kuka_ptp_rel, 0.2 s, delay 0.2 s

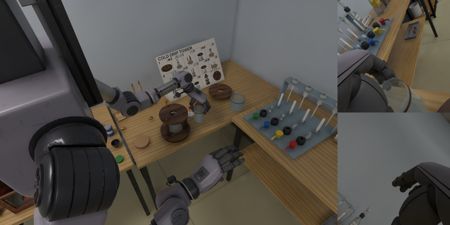R joints -35 12 138 146 8 -149, 399 -185 339, 87 -8 -49, 50 20 84, 96, tips 15 -12 123, 26 105 124, 5 106 125, -16 106 122, -40 102 103. L joints 27 7 69 36 -74 -55, 590 250 138, 1 1 -100, -65 76 0, 51, tips 15 -13 124, 23 -79 125, 5 -79 125, -12 -42 56, -28 -39 52. Torso joints 548. Base. Camera 116 -435 925, 28 67 -69, 88 -47 -10

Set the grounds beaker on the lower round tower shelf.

R: PTP_REL {A1 -0.08, A2 0.05, A3 0.06, A4 -0.17, A5 0.03, A6 0.19}
L: PTP_REL {A1 -1.31, A2 1.32, A3 8.56, A4 0.00, A5 -4.88, A6 5.54}
L: GRIP(36.2)
